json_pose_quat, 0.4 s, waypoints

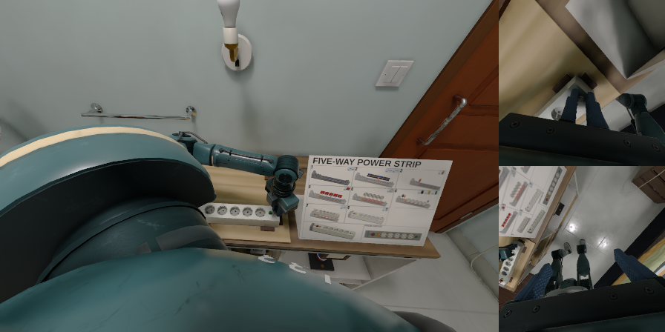R 367 -196 437, 0 0 -100, 0 -100 0, 110. L 368 220 75, 0 0 -100, -23 -97 0, 15. Base. Head 47 45. Camera 85 60 601, 48 52 -70, 73 -68 0
{"right": {"position": [0.367, -0.196, 0.437], "rotation": [0.000, -1.000, 0.000, 0.000], "gripper": 0.110}, "left": {"position": [0.368, 0.220, 0.075], "rotation": [0.000, -0.993, 0.117, 0.000], "gripper": 0.015}, "base": [0.000, 0.000, 0.000], "head": [0.824, 0.778]}

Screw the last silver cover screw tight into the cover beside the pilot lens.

{"right": {"position": [0.368, -0.196, 0.437]}, "left": {"position": [0.367, 0.217, 0.076], "rotation": [0.000, -0.958, 0.285, 0.000], "gripper": 0.000}}
